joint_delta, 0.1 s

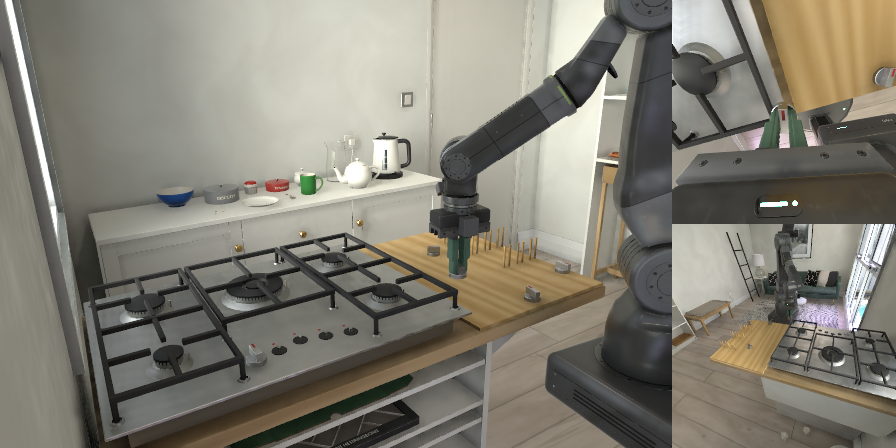R joints -48 17 109 0 54 55, 333 210 128, 0 0 -100, -12 -99 0, 11. Torso joints 459. Base. Camera -428 799 519, 88 -37 -30, -40 -92 -4

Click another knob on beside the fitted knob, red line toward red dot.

R445543444506514536489 B500500500
